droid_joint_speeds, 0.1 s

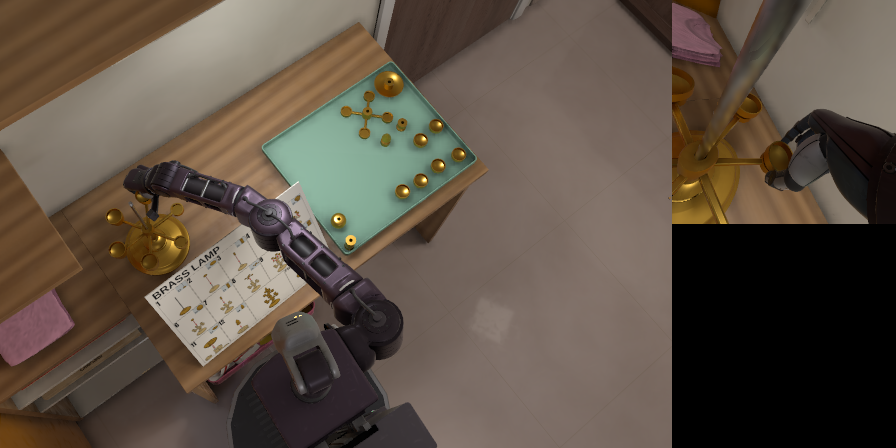R joints 76 -4 -90 32 79 -41 5, 666 78 141, 0 0 -100, 84 54 0, 25, tips 12 13 104, 13 64 105, 6 38 53, -8 36 47, -18 35 43. Torso joints 679. Base. Camera -15 79 1688, 23 -22 -95, -54 -84 6

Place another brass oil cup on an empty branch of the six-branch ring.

[0.00, 0.01, -0.01, 0.01, 0.00, 0.00, 0.01, 0.56, 0.005, -0.010, 0.001, -0.001, 0.022, 0.000, 0.000, 0.000, 0.025, 0.001, -0.008, 0.031, -0.001, -0.005, 0.016, 0.000, 0.000, 0.000, 0.00]
